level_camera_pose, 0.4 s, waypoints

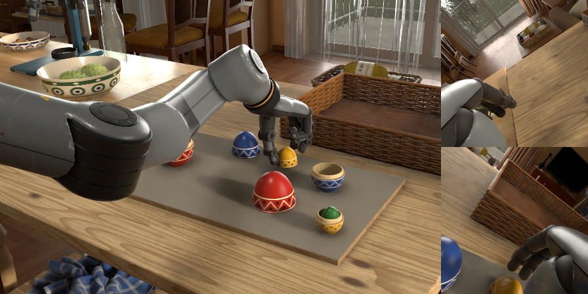R 98 453 984, 7 100 6, 76 -10 64, 45, tips 17 16 124, 26 78 125, 6 78 124, -13 40 66. L -322 192 1106, 0 100 0, -45 0 -89, 96, tips 17 13 122, 29 -106 123, 6 -107 125, -18 -107 121. Base. Camera 490, -2 41 91, 100 5 0
R525613496507600506576490564045t500500500i500500500m500500500r500500500 L420548526500600500455500411096t500500500i500500500m500500500r500500500 B500500500

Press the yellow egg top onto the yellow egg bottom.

R525615496508600506576490564045t500499500
